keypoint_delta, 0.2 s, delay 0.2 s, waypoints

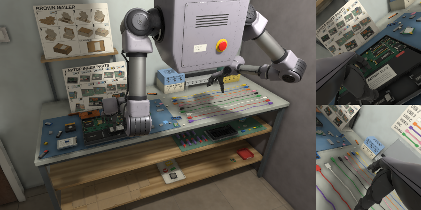R 375 642 1283, 0 100 0, -58 0 81, 96, tips 15 -12 123, 26 105 124, 5 106 125, -16 106 122, -40 102 103. L -254 759 1033, 2 100 0, 35 -1 -94, 62, tips 15 -8 124, 24 -85 125, 5 -85 125, -14 -85 122, -36 -85 109. Base. Camera 814, 0 52 86, 100 0 0

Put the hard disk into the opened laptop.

R500499499500501501500500501t500500500i500500500m500500500r500500500 L499500499504501498500500506t500500500i500499500m500500500r500500500l500501500 B501586500
